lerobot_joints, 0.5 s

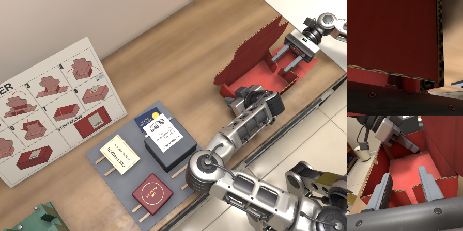R joints 53 47 -61 81 146 -66 94, 469 -105 72, -8 98 -19, 100 7 -5, 43. L joints 89 31 -102 115 46 -80 95, 482 91 26, 60 4 -80, -7 100 0, 9. Torso joints 384. Camera 201 541 1059, 31 -23 -92, -59 -81 1
{"right_j1.pos": 53.1, "right_j2.pos": 47.3, "right_j3.pos": -61.1, "right_j4.pos": 81.1, "right_j5.pos": 145.8, "right_j6.pos": -65.9, "right_j7.pos": 94.0, "right_grip.pos": 39, "left_j1.pos": 88.6, "left_j2.pos": 31.5, "left_j3.pos": -101.8, "left_j4.pos": 115.0, "left_j5.pos": 46.3, "left_j6.pos": -80.2, "left_j7.pos": 95.0, "left_grip.pos": 8, "t1.pos": 384.2}

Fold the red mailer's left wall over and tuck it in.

{"right_j1.pos": 53.6, "right_j2.pos": 47.7, "right_j3.pos": -61.7, "right_j4.pos": 81.5, "right_j5.pos": 145.2, "right_j6.pos": -66.0, "right_j7.pos": 95.4, "right_grip.pos": 39, "left_j1.pos": 92.0, "left_j2.pos": 31.6, "left_j3.pos": -102.7, "left_j4.pos": 116.3, "left_j5.pos": 47.8, "left_j6.pos": -80.2, "left_j7.pos": 95.3, "left_grip.pos": 22, "t1.pos": 376.0}
